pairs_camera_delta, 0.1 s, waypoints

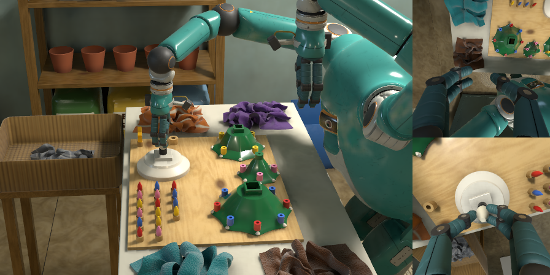R -121 6 1816, -1 88 47, -20 46 -87, 15, tips 0 -16 145, 12 17 146, -12 16 146. L 199 -85 1330, -1 88 47, -9 -47 88, 31, tips 0 25 145, 12 -24 147, -12 -23 146. Base. Camera 1714, 1 -88 -47

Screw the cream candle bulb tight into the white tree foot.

R: position x=+0 y=+0 z=+0 rotation rx=-0.1 ry=+10.7 rz=+5.6 grip=-15 thumb thumb_x=+0 thumb_y=+14 thumb_z=-5 index index_x=+0 index_y=-12 index_z=-3 middle middle_x=+0 middle_y=-11 middle_z=-3 | L: rotation rx=+0.0 ry=+0.1 rz=-0.1 grip=+1 thumb thumb_x=+0 thumb_y=+0 thumb_z=+0 index index_x=+0 index_y=+0 index_z=+0 middle middle_x=+0 middle_y=+0 middle_z=+0 | base forward=+1 left=+0 turn_left=+0.0
